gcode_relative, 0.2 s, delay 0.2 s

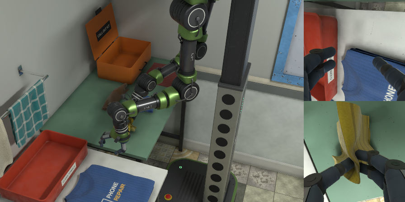R 358 230 97, 25 1 -97, -23 -97 -7, 0, tips 0 -7 142, 12 9 145, -12 8 145. L 351 471 122, 50 0 -87, -87 0 -50, 59, tips 0 39 146, 12 -37 146, -12 -38 146. Base. Camera -278 1647 1401, 27 -75 -60, -94 -34 1

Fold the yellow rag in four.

T1 G91 G1 X0.6 Y10.4 Z9.3 A0.7 B-0.9 C0.0 S0.0
T2 G91 G1 X0.0 Y0.0 Z0.0 A0.0 B0.0 C0.0 S59.8
